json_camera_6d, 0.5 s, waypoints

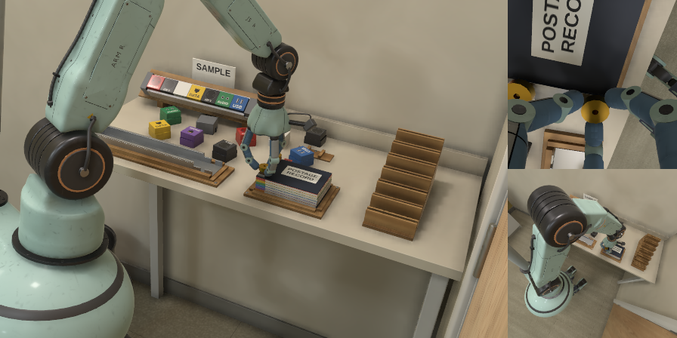R 26 -9 1288, -7 87 49, -67 33 -67, 24, tips 0 -18 146, 18 11 147, -17 12 146. Base. Camera 698, 7 -87 -49
{"arm": {"position": [0.026, -0.009, 1.288], "rotation": [0.740, 0.375, -0.559, -0.669, 0.327, -0.667], "gripper": 0.024, "thumb": [0.000, -0.018, 0.146], "index": [0.018, 0.011, 0.147], "middle": [-0.017, 0.012, 0.146]}, "base": [0.000, 0.000, 0.000]}

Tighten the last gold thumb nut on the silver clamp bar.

{"arm": {"position": [0.024, -0.011, 1.287], "rotation": [0.980, 0.151, -0.131, -0.188, 0.476, -0.859], "gripper": 0.032, "thumb": [0.000, -0.023, 0.146], "index": [0.022, 0.013, 0.146], "middle": [-0.021, 0.012, 0.147]}, "base": [0.000, 0.000, 0.000]}
